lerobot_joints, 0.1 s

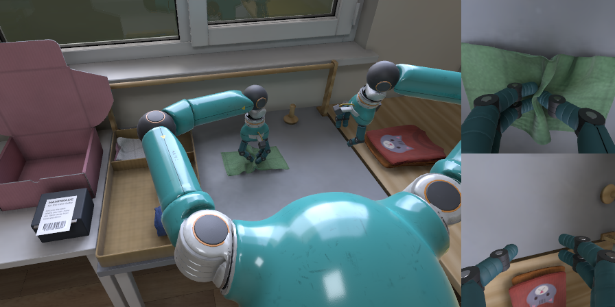R joints 144 95 -82 131 101 -88 69, 453 -241 141, 31 -1 -95, 95 -1 31, 52, tips 0 -35 145, 12 34 147, -12 34 146. L joints 128 47 -81 93 -81 85 164, 532 20 15, 0 -4 -100, 0 100 -4, 0, tips 0 8 142, 12 -9 145, -12 -9 145. Torso joints 265. Base. Camera -226 253 721, 74 -15 -65, -20 -98 0
{"right_j1.pos": 144.2, "right_j2.pos": 95.3, "right_j3.pos": -81.6, "right_j4.pos": 131.4, "right_j5.pos": 101.4, "right_j6.pos": -88.3, "right_j7.pos": 68.6, "right_grip.pos": 41, "right_thumb_x.pos": 0.0, "right_thumb_y.pos": -35.0, "right_thumb_z.pos": 145.4, "right_index_x.pos": 11.5, "right_index_y.pos": 34.2, "right_index_z.pos": 146.6, "right_middle_x.pos": -11.5, "right_middle_y.pos": 34.2, "right_middle_z.pos": 146.5, "left_j1.pos": 128.1, "left_j2.pos": 46.8, "left_j3.pos": -80.9, "left_j4.pos": 92.6, "left_j5.pos": -80.9, "left_j6.pos": 85.4, "left_j7.pos": 163.8, "left_grip.pos": 0, "left_thumb_x.pos": 0.0, "left_thumb_y.pos": 7.5, "left_thumb_z.pos": 142.2, "left_index_x.pos": 11.5, "left_index_y.pos": -8.6, "left_index_z.pos": 144.7, "left_middle_x.pos": -11.5, "left_middle_y.pos": -8.9, "left_middle_z.pos": 144.5, "t1.pos": 264.9, "forward.pos": 0.0, "left.pos": 0.0, "turn_left.pos": 0.0}

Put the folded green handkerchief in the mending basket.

{"right_j1.pos": 144.2, "right_j2.pos": 95.3, "right_j3.pos": -81.6, "right_j4.pos": 131.5, "right_j5.pos": 101.5, "right_j6.pos": -88.3, "right_j7.pos": 68.6, "right_grip.pos": 42, "right_thumb_x.pos": 0.0, "right_thumb_y.pos": -35.3, "right_thumb_z.pos": 145.5, "right_index_x.pos": 11.5, "right_index_y.pos": 34.2, "right_index_z.pos": 146.6, "right_middle_x.pos": -11.5, "right_middle_y.pos": 34.7, "right_middle_z.pos": 146.5, "left_j1.pos": 128.8, "left_j2.pos": 46.9, "left_j3.pos": -80.6, "left_j4.pos": 92.5, "left_j5.pos": -80.3, "left_j6.pos": 86.3, "left_j7.pos": 163.7, "left_grip.pos": 0, "left_thumb_x.pos": 0.0, "left_thumb_y.pos": 2.4, "left_thumb_z.pos": 140.0, "left_index_x.pos": 11.5, "left_index_y.pos": -3.4, "left_index_z.pos": 143.3, "left_middle_x.pos": -11.5, "left_middle_y.pos": -3.7, "left_middle_z.pos": 142.7, "t1.pos": 264.8, "forward.pos": 0.0, "left.pos": 0.2, "turn_left.pos": 0.0}
